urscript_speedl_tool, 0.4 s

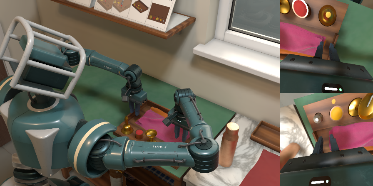R 153 909 905, 1 100 0, -79 1 61, 23. L -39 910 1072, 1 100 0, -80 0 60, 20. Base. Camera 983, -1 60 80, 100 2 0

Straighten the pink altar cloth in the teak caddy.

speedl(in_tool([0.029, -0.001, -0.189, 0.00, -0.01, 0.00]), a=5) # right
rq_move(128) # right
speedl(in_tool([0.023, 0.000, -0.191, 0.01, 0.00, 0.00]), a=5) # left
rq_move(129) # left
set_base([0.000, 0.000, 0.000])
